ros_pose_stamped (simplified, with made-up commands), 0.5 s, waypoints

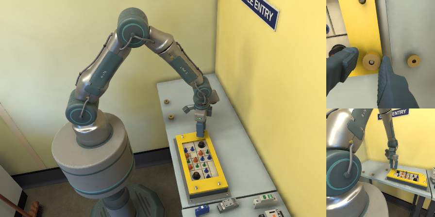R 500 -184 71, 0 0 -100, 69 73 1, 37. Base. Camera 40 -889 973, 27 69 -67, 89 -45 -11
pose: {position: {x: 0.4996, y: -0.1836, z: 0.0712}, orientation: {x: 0.370, y: 0.929, z: 0.003, w: 0.000}}
gripper: {position: 0.0371}
base: {forward: 0.0000, left: 0.0000, turn_left: 0.000}

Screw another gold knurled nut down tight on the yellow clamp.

pose: {position: {x: 0.5138, y: -0.1535, z: 0.0881}, orientation: {x: 0.054, y: 0.999, z: 0.003, w: -0.001}}
gripper: {position: 0.0401}
base: {forward: 0.0002, left: 0.0001, turn_left: 0.000}
